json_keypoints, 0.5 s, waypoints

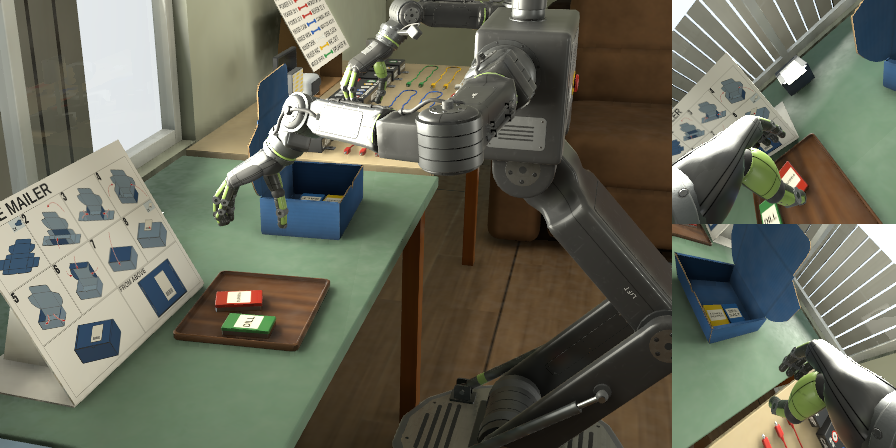R 414 -309 186, -1 -1 -100, 82 57 -1, 40, tips 15 19 124, 21 74 125, 4 74 125, -12 75 122, -28 77 109. L 430 382 142, 0 0 -100, -100 0 0, 84, tips 15 3 124, 21 -96 126, 4 -97 125, -12 -97 121, -27 -96 107. Base. Camera -142 1770 727, 27 -89 -37, -96 -29 -1
{"right": {"points": [414.8, -307.2, 305.7, 389.2, -325.8, 186.1, 438.4, -291.7, 185.3], "thumb": [15.0, 19.4, 123.8], "index": [20.8, 74.4, 125.1], "middle": [4.1, 74.3, 125.1], "ring": [-12.1, 75.4, 121.6], "little": [-27.9, 77.2, 108.9]}, "left": {"points": [430.3, 382.3, 262.3, 377.8, 382.4, 142.4, 482.3, 382.4, 142.2], "thumb": [15.0, 3.1, 124.3], "index": [21.1, -96.1, 125.6], "middle": [3.9, -96.6, 125.0], "ring": [-12.5, -97.1, 121.2], "little": [-27.3, -96.1, 106.5]}, "base": [0.0, 0.0, 0.000]}

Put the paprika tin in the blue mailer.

{"right": {"points": [415.5, -307.9, 305.2, 389.6, -326.5, 185.7, 439.2, -292.2, 184.8], "thumb": [15.2, 19.3, 123.8], "index": [21.0, 74.8, 125.1], "middle": [3.3, 74.6, 125.0], "ring": [-12.1, 75.2, 121.5], "little": [-27.9, 77.1, 108.9]}, "left": {"points": [439.2, 440.1, 200.8, 390.6, 422.4, 80.5, 488.7, 458.7, 81.0], "index": [21.1, -96.5, 125.5], "middle": [3.9, -96.8, 125.0], "ring": [-12.4, -98.0, 121.2], "little": [-27.7, -97.9, 105.6]}}
